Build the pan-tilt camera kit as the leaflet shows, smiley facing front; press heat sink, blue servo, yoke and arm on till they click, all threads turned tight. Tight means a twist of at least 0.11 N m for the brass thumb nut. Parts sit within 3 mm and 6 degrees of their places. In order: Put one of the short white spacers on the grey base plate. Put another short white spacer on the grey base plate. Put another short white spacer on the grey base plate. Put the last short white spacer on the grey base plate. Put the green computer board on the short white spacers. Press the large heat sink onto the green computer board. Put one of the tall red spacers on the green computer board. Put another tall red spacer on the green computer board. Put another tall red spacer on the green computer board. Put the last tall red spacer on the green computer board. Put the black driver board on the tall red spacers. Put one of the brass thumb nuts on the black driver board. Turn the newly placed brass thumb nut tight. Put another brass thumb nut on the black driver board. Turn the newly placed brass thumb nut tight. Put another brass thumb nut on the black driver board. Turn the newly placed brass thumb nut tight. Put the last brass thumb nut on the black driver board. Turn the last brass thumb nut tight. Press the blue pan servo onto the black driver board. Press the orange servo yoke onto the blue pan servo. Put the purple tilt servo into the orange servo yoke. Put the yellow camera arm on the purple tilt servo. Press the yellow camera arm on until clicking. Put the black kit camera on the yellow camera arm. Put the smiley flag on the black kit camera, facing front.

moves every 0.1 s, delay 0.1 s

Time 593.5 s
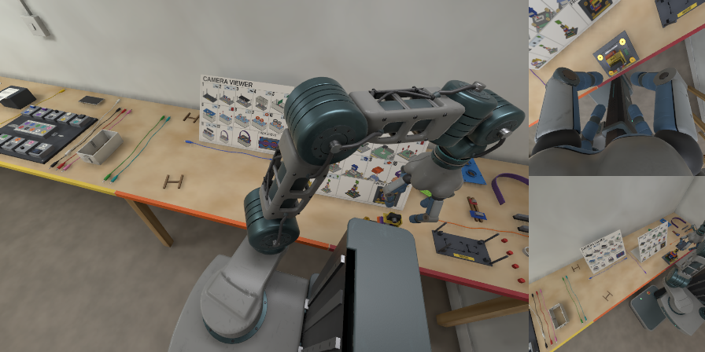C551 R590617327502600501505501400069t500456657i544500658m500544657r456500658e518549315 E426550

R480460496499481501500
R479469503499484501500e486497492
R477474508500485501500e486498491
R471480517500482501500e482499495
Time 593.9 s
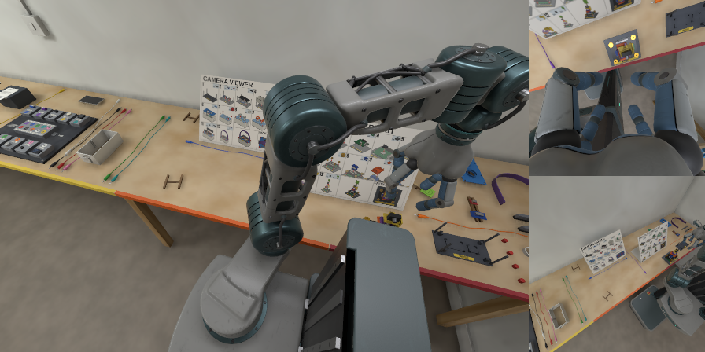C551 R581602328502600500530500404069t500456657i544500658m500544657r456500658e510548312 E426550

R464486528500479501500
R460493537499478501500
R461497538499478501500
R462500538500478501500
